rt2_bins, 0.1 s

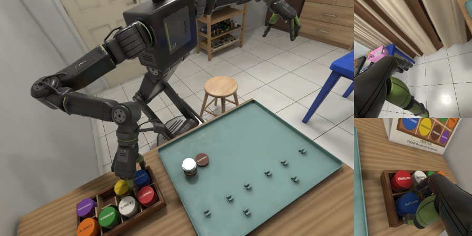R 305 -528 68, 0 0 -100, 40 -92 0, 30, tips 14 16 124, 15 77 126, 6 45 63, -10 43 56, -22 42 51. L 436 280 209, 0 0 -100, -100 0 0, 96, tips 15 12 123, 21 -106 124, 4 -106 125, -13 -107 122, -28 -104 102. Base. Camera 607 -566 570, -52 45 -73, 77 62 -17

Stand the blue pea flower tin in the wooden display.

0 128 128 128 128 128 128 215 128 125 128 128 131 128 128 128 128 128 128 128 128 128 128 128 128 128 128 128 128 0 128 128 128 128 128 128 128 128 128 128 128 128 128 128 128 128 128 128
